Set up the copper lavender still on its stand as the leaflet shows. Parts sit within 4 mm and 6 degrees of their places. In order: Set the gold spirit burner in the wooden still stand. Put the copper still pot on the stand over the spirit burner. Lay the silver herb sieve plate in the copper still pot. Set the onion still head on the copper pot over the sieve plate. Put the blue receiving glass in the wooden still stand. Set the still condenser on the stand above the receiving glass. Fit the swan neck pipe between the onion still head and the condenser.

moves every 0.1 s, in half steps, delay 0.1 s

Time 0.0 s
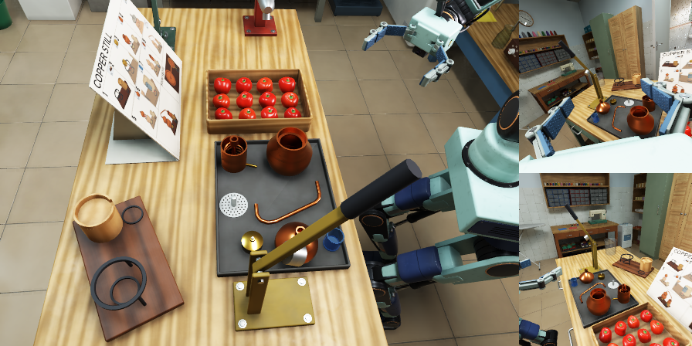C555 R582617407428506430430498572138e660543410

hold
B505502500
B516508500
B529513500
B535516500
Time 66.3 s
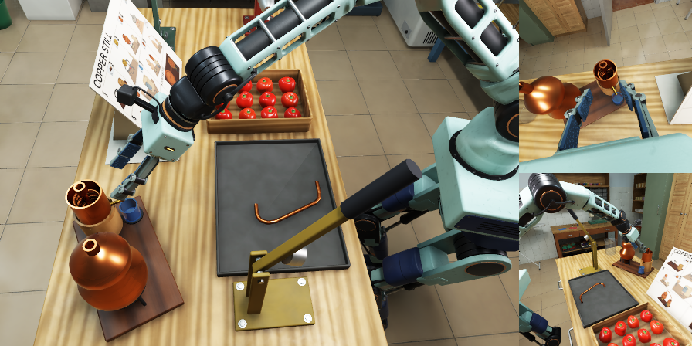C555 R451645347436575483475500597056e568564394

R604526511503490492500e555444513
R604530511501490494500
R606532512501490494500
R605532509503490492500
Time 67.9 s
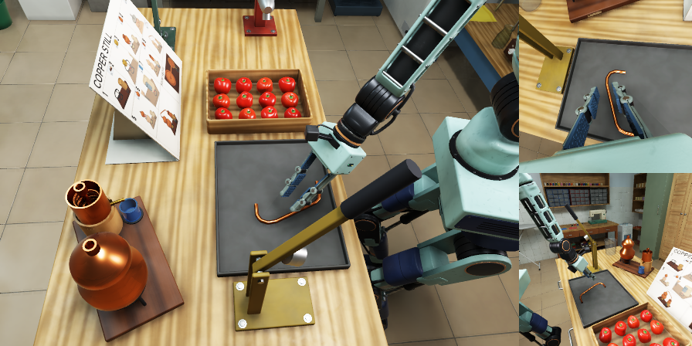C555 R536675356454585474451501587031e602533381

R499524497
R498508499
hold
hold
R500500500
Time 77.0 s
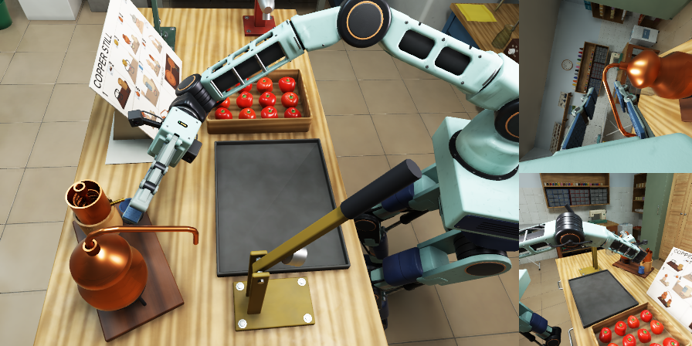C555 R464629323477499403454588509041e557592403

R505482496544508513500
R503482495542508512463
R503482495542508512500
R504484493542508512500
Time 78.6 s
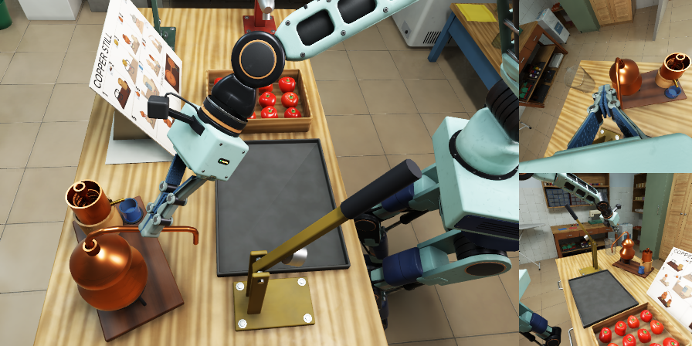C555 R474624310447572455446512583000e589542364

R498542492518504504500
R494548499514504504500
R495540497511502505500
R498520499
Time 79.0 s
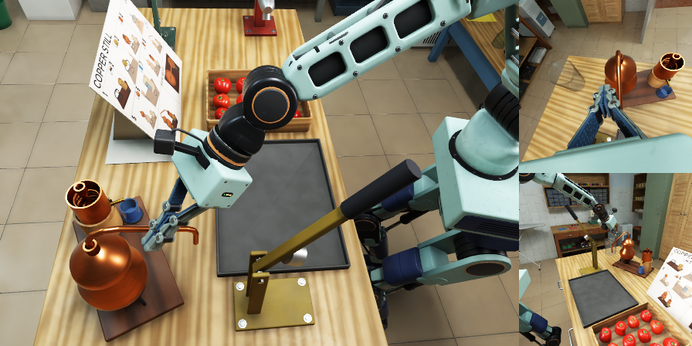C555 R473632309444574464448501585000e589543358

R500506500503500499500
hold
hold
hold
R501502510499500502500
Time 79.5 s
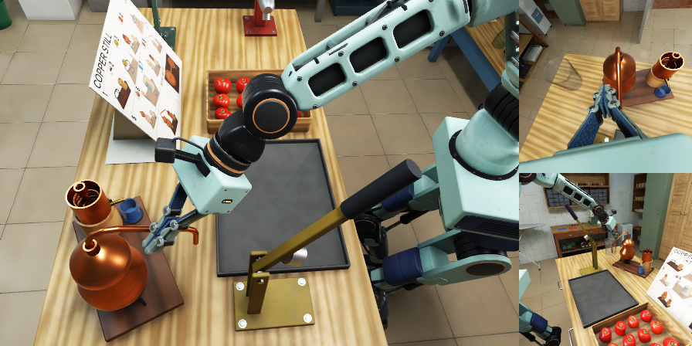C555 R473634309443575466448499585000e588544356

R501504522497502505500
R499504528497502505500
R499504528497500505500
R495502530496500507500
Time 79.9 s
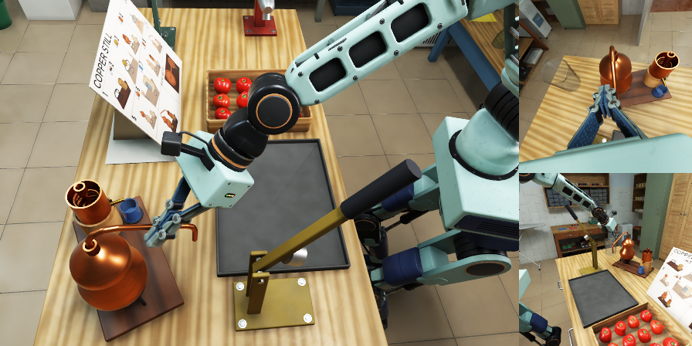C555 R473635312441573465449499586000e589543360

R494500536495500508500
R493498538493500512500
R488498542492500514500
R482498540492500514500
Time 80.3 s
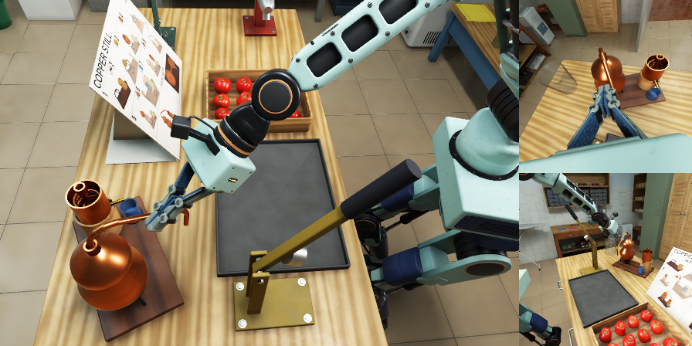C555 R472635321435566462449499586000e586543378

R477498537492500514500
R472498534492500514500
R468498529492500514500
R464500524492500514500
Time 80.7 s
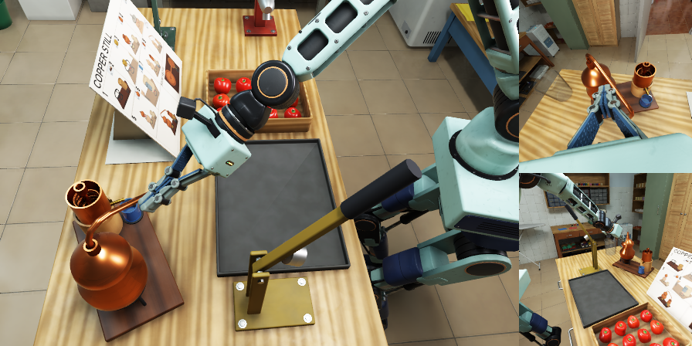C555 R466634329429557459449499586000e581551398

R461502521490500515500
R463502517490502513500
R471500512492502509500
R483498508495500508500
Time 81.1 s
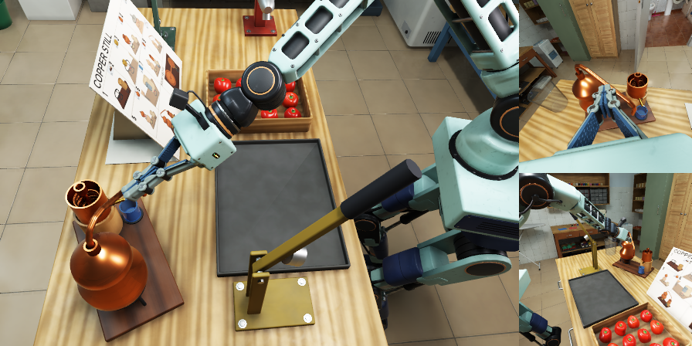C555 R458634333423547456450500587000e575563410

R494496510499498509536
R506490506512496507500
R515486498524494508500
R515486491534492510500
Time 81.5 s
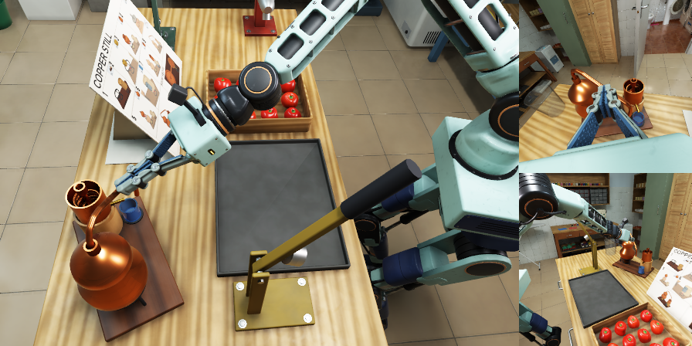C555 R458633335421544457449492586009e577561411

R507488493540492511500
R505488489540492511500
R506488487542492512500
R505486489542492512500
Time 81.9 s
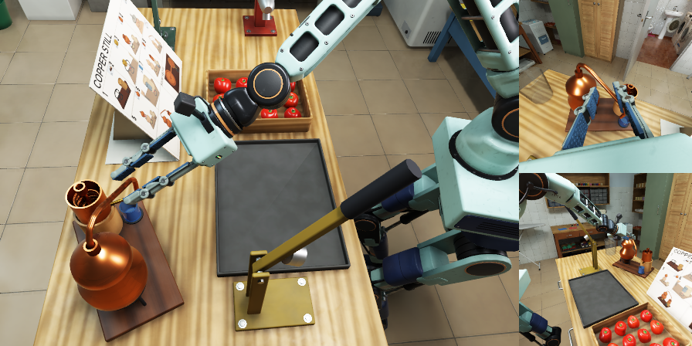C555 R459630333420548464446468577036e579552399

R505486489542492512500
R505486489542492512500
R505488489540492511500e524476416
R504488490532494509500e522482431
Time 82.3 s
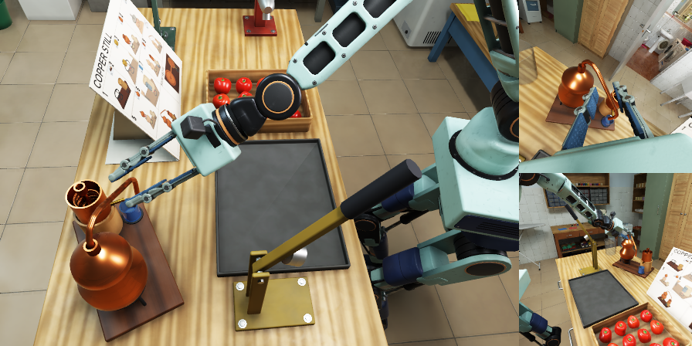C555 R461627330417550475446438556036e585544377

R503492492522496507500e516490451
R501496498512498503500
hold
hold
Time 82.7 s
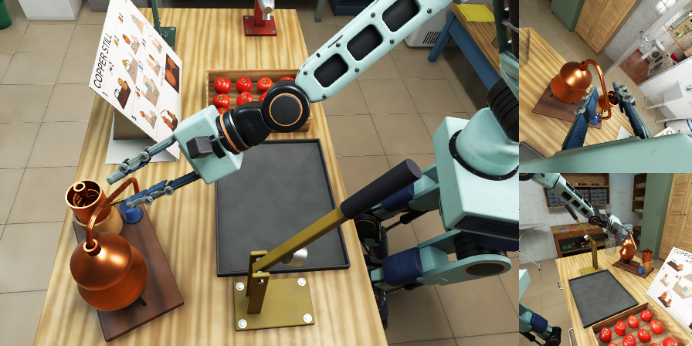C555 R461626329416550480447428545036e587542371

hold
hold
R494510494498504503500
R486520492493508507500
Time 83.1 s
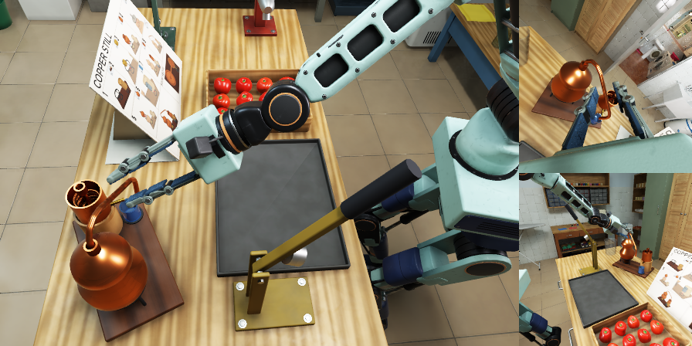C555 R460626329415549481448428546036e587543370

R472528487492508505500
R463528491495506504500
R466522490
R475514494
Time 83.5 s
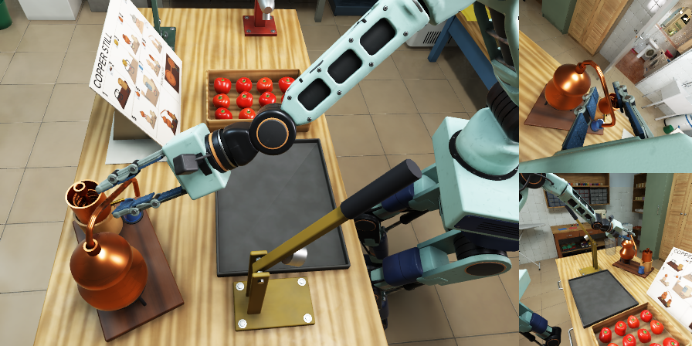C555 R455632327413546483452428551036e581548369

R487506499
hold
hold
R502500501500500500464
